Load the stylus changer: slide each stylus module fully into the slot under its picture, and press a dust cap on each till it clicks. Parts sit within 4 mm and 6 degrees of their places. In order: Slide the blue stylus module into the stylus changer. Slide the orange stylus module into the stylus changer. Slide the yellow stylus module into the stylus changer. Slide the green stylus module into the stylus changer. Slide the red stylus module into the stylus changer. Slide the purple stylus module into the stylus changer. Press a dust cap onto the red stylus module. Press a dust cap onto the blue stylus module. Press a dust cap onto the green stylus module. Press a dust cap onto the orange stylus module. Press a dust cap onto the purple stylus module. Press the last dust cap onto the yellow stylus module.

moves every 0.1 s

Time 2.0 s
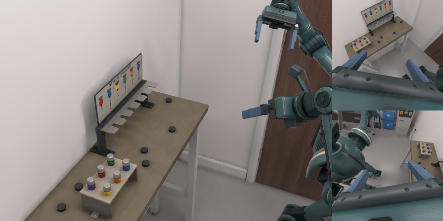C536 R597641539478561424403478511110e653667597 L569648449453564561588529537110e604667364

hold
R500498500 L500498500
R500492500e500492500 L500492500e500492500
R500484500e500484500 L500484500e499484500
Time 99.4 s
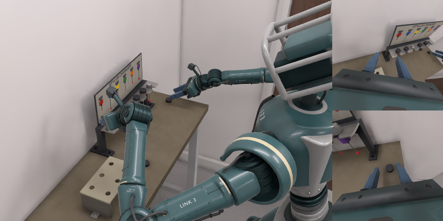C536 R512734607419553523528501596047e630692578 L462683491453557568582500557049e490683386

hold
hold
R494506502
R489511503
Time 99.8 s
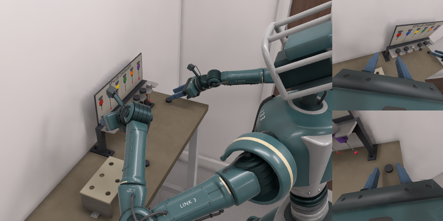C536 R511736608419553524528501596047e629693578 L462683491453557568582500557049e490683386

R487514503
R489513504
R491512503
R494510502
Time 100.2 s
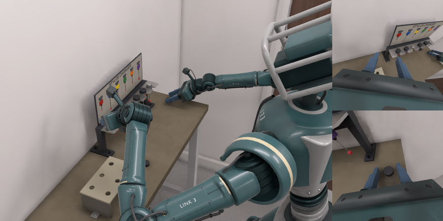C536 R507741609419553524528501596047e623695576 L462683491453557568582500557049e490683386

hold
R499502500
hold
R500500500500500500460
R500500500501500500460
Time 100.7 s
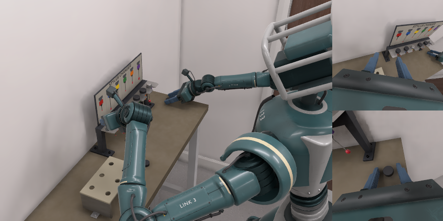C536 R506743609419553524528501596045e621695576 L462683491453557568582500557049e490683386

R500500500501500500460
R500500500500500500464
hold
hold
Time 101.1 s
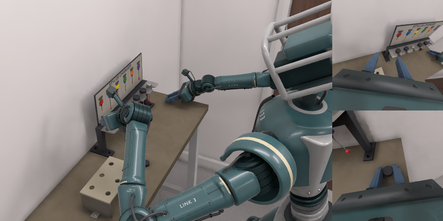C536 R506743609419553524528500596028e622696576 L462683491453557568582500557049e490683386

R500498500
R500489500
R500476499e504487505
R499464494500499500500
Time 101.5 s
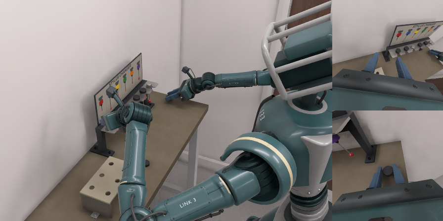C536 R506738609419553524528500596028e622693577 L462683492453557568582500557049e490683386

R499457489
R499454484500498500500
R497454481
R492456477
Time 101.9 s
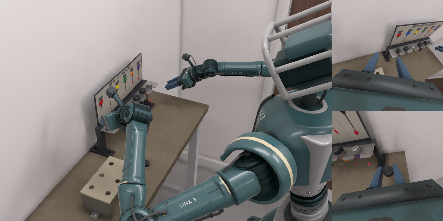C536 R506721604418553523526500596028e625687579 L462683492453557568582500557049e490683386

R486460475499499500500
R476470474499498500500e478488500
R469480475500498500500
R470490481
